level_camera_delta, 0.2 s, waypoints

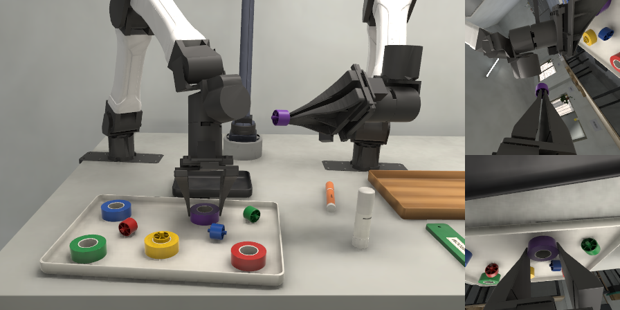R -42 332 703, 3 93 -38, 100 1 10, 51. L 98 158 671, -94 -6 -34, 20 70 -68, 4. Camera 1152, 1 31 95, 100 -2 0

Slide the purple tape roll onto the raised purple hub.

R500498500500500500490 L500500500500500500496
